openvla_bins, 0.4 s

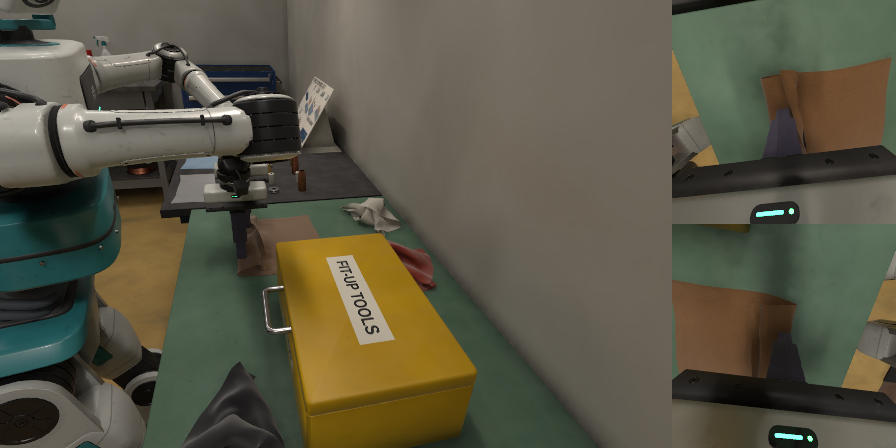R -221 65 908, -3 89 46, -97 9 -22, 0. L -240 -4 1040, -3 88 47, 97 -9 22, 0. Base. Camera 511, 3 -89 -46

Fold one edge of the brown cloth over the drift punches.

138 127 130 128 128 128 0 138 127 130 128 128 128 1 128 128 128
